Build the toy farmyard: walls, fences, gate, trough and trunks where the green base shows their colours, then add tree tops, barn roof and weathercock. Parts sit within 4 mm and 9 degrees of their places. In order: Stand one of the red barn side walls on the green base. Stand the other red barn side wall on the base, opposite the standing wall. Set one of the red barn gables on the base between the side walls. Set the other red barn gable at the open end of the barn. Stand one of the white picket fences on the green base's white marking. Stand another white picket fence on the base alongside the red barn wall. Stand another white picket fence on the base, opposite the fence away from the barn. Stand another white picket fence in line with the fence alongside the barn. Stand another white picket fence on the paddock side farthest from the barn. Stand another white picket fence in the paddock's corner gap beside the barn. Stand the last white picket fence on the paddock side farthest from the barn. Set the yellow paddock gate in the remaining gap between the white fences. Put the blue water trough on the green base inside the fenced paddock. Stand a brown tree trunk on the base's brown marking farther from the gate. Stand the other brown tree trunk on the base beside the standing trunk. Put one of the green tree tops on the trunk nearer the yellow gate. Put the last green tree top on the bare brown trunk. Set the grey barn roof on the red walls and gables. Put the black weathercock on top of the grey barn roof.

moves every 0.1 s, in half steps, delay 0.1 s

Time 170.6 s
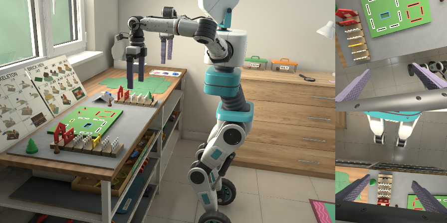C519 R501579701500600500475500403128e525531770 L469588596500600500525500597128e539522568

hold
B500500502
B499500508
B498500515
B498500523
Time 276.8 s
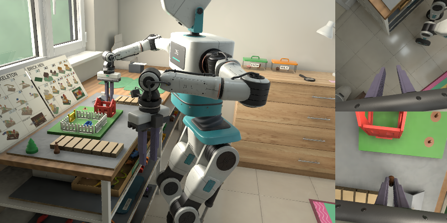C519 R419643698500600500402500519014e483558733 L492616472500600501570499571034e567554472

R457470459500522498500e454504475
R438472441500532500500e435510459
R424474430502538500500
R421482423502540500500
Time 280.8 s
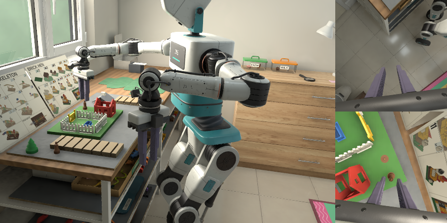C519 R390632670500600500424500565035e455563707 L492616472500600501570499571034e567554472

R512446451495472503500
R514450427493458505500
R520458410491448504500
R522468398489442504500
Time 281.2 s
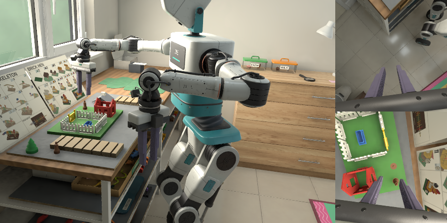C519 R392620657497600495410499544061e454560707 L492616472500600501570499571034e567554472

R525482395487440502500
R525490395485440501500
R525498401486442499500
R524504411488448500500
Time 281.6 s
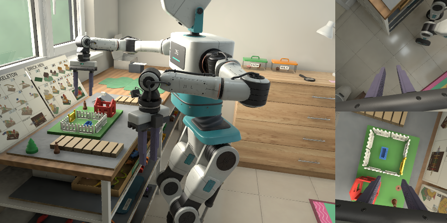C519 R398616635500599485400500500063e450560700 L492616472500600500570499571034e567554472

R519506432492462498500
R512506458494476499500
R506504479496488499500
R502502492498496500500
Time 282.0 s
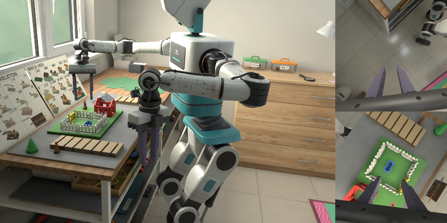C519 R402618622505598480403500474063e447561692 L492616472500600501570499571034e567554472

hold
hold
hold
B500500496
B500500488
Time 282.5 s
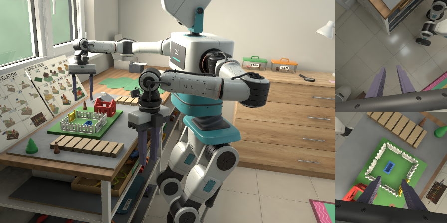C519 R402618621506598480404500474063e446562691 L492616472500600501570499571034e567554472

B500500478
R499500504 B500500469
L498500502 B500500460
B500500451
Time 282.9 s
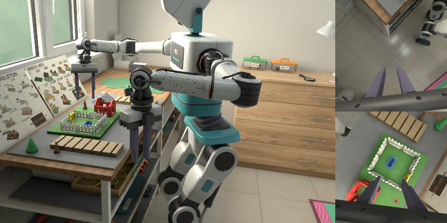C519 R403618630504598480402500480063e452562698 L484616476500600501575499567034e558554471

B500500443
B500500437
R500500502 B500500432
L498500502 B500500427
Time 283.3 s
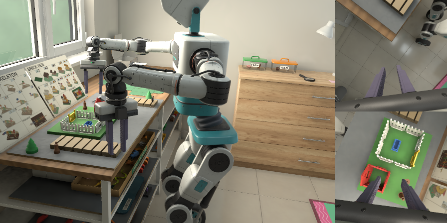C519 R408618655501598479400500496063e468562713 L462616489501600501585499553034e535554472

B500500423
B500500421
B500500420
R502500499 B500500420
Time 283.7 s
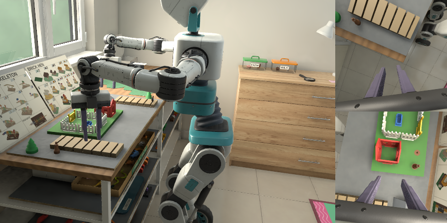C519 R422618686496598479402500519063e494562729 L436617512501600500595499532034e503554479

B500500422
B500500425
B500500428
B500500433
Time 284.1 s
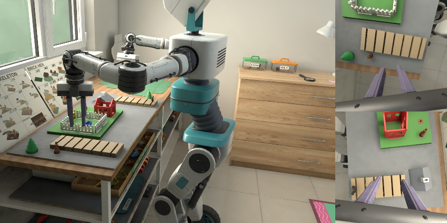C519 R444618714491598481409500542063e523562738 L416616542501600500600499509034e473554493

B500500440
L500500497 B500500447
R499500498 B500500455
B500500463
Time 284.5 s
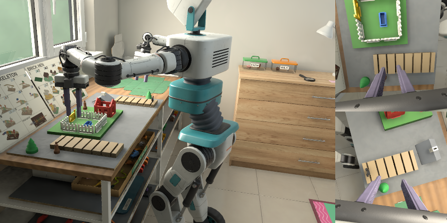C519 R465618731488598483419500558063e548562741 L406616567501600500600499490034e452554509

B500500473
R497500500 B500500482
L500500497
R499500499
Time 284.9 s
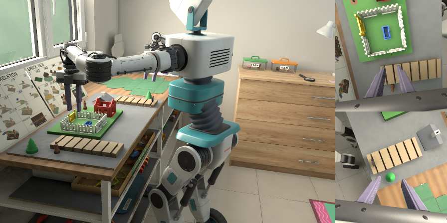C519 R476618738486598484424500565063e559562740 L402616580501600500598499481034e444554518

hold
hold
hold
L496512487
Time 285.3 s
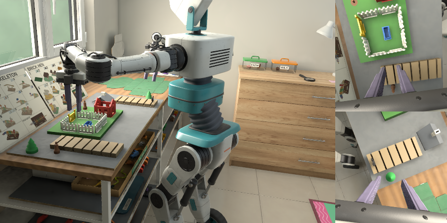C519 R476618738486598484424500565063e559562740 L402616580501600500598499481034e444554518

L492524469
L486532446
L480534426
L474538410
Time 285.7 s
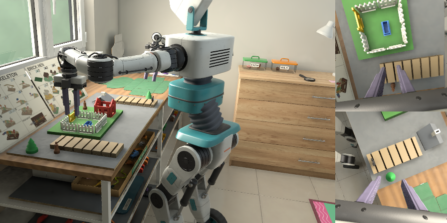C519 R476618738486598484424500565063e559562740 L401621574501600500598499481034e447553515

L473540402
L474540407
L476536417500500503500
L482532439
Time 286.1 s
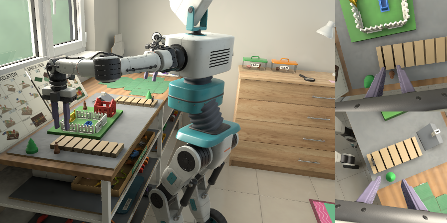C519 R476618738486598484424500565063e559562740 L395629554501600500598499481034e454550509

L490526462499500501500
L496514482
L499504493
hold
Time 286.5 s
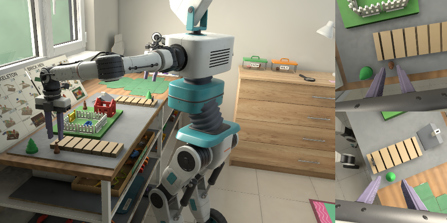C519 R476618738486598484424500565063e559562740 L393635544500600500598500481034e456550508

hold
L500512503
L501522501
L500530500
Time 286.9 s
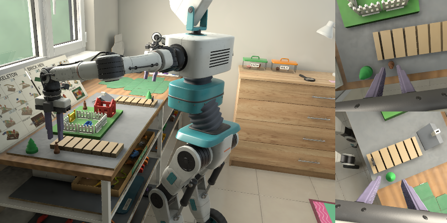C519 R476618738486598484424500565063e559562740 L393636544500600500598500481034e456550508

L499534501
L500532503
L501526499
L501520499
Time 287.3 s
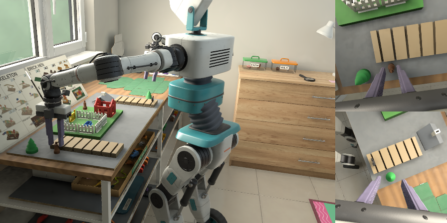C519 R476618738486598484424500565063e559562740 L393643544500600500598500481034e454551509

L500514500
L499508501
hold
hold
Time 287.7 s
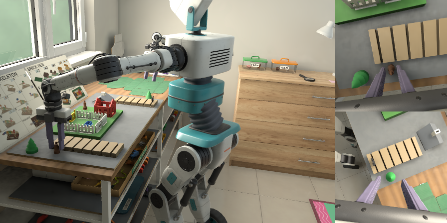C519 R476618738486598484424500565063e559562740 L393646544500600500598500481034e454551509

L501500499500500500466
hold
L500500500
hold
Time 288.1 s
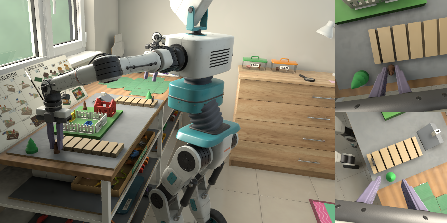C519 R476618738486598484424500565063e559562740 L393646544500600500598500481015e454551509

hold
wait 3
L500488500
L500474500
L500464500
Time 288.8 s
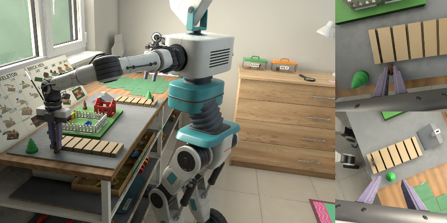C519 R476618738486598484424500565063e559562740 L393645544500600500598500481013e454551509

L500462503
L500462514
L499464533
L497468562
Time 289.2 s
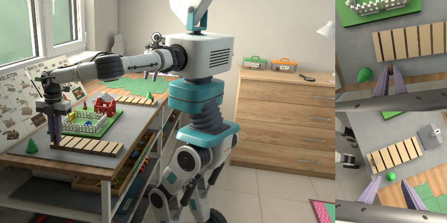C519 R476618738486598484424500565063e559562740 L393637545500600500598500481013e455550508

L494470588
L493474609
L494476619
L494478622
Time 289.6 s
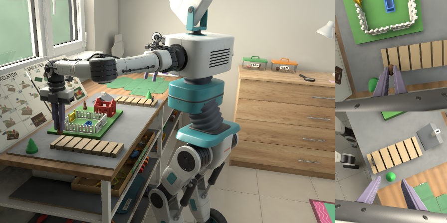C519 R476618738486598484424500565063e559562740 L391630563500600500598500481013e448553514

L494478622e441516574
L494482622e443512582
L493484623e451508583
L494488622
